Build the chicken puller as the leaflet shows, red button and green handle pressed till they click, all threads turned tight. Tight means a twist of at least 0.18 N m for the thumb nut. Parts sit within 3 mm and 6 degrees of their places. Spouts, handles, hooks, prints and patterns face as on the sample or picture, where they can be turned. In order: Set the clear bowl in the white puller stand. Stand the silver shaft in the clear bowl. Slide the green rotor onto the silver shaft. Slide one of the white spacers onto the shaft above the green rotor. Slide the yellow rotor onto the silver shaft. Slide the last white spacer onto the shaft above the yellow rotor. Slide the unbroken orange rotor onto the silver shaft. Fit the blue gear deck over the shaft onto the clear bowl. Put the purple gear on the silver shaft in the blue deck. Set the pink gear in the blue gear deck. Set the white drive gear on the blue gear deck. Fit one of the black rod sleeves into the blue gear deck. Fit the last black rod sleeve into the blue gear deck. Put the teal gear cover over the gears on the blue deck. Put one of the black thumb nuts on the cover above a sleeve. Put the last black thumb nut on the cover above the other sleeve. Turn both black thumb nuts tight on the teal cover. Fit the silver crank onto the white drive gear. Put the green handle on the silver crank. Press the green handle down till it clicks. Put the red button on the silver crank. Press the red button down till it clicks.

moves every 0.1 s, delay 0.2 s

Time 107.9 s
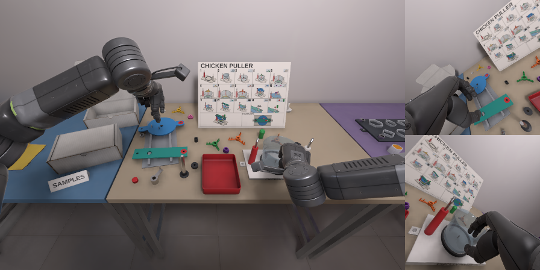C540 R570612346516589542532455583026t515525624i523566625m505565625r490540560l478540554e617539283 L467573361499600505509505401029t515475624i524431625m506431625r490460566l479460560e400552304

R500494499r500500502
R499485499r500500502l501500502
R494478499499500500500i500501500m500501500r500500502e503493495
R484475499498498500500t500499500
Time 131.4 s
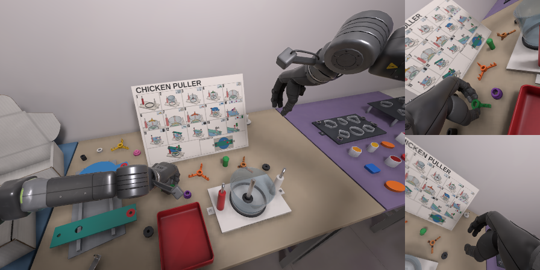C540 R557563355499600505490495599024t515527625i524567625m506566626r490540566l479539559e617520273 L474630333502600505468505405019t515471624i524437625m506437625r490460566l479461560e388579288

Lt501490497i499506498m500505498r500500497l501499497
Lt501490497r500500497
Lr500500497l500500498
Lr500500497l500500498
hold
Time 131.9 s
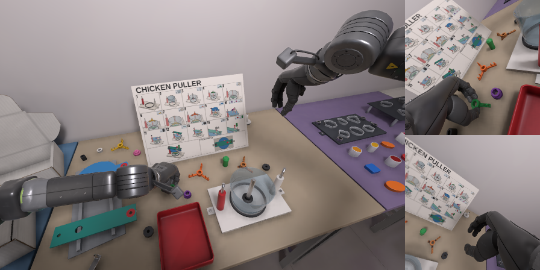C540 R557563355500600505490495599024t515527625i524567625m506566626r490540566l479539559e617520273 L474630333502600505468505405017t515469624i524437625m506437625r490460561l479460555e388579288

L500498500r500499497l500499498
L501491500
L503481502500502500500
L513468509500507500500r499499499l500499498
L524461515500512500500e514480523
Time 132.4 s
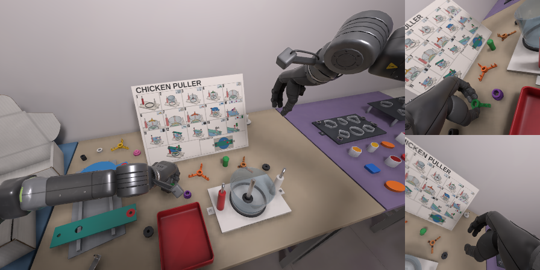C540 R557563355500600505490495599024t515527625i524567625m506566626r490540566l479539559e617520273 L474628333502600505468505405017t515469624i524437625m506437625r491459557l479459552e388578288

L538459516500517500500
L547463512500521500500r500499499
L554467504500524500500
L556471497500525500500
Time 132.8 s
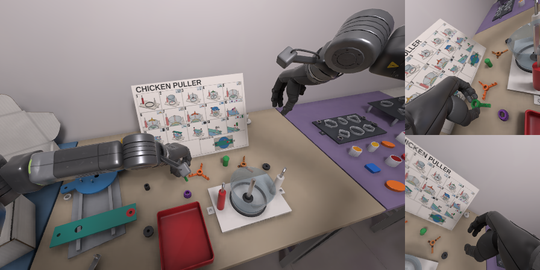C540 R557563355500600505490495599024t515527625i524567625m506566626r490540566l479539559e617519273 L486612339503600504450505414017t515469624i524437625m506437625r490458557l478458551e393571296

L556475489500525499500
L556477483500526499500e541488522
L555482478500524499500e541490519
L553485474501522499500e543493516
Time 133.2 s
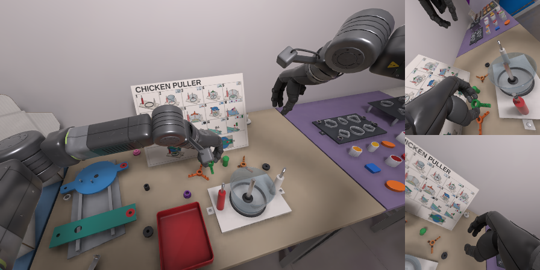C540 R557563355500600505490495599024t515527625i524567625m506566626r490540566l479539559e617519273 L510601337504600502422505438017t515469624i524437625m506437625r490458556l478458551e409566308

L549490470500519500500e542496513
L541493471500515500500e538498509
L526500478500509499500e524500505
L513504486500504499500e512503502
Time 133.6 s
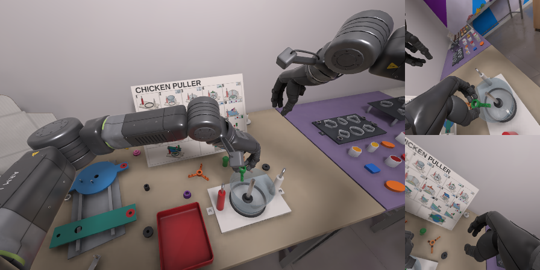C540 R557563355499600505490495599024t515527625i524567625m506566626r490540566l479539559e617520273 L532596326505600501407505464017t515469624i524437625m506437625r490458556l478458551e427563316

L503504494
L500502498
hold
L499500499
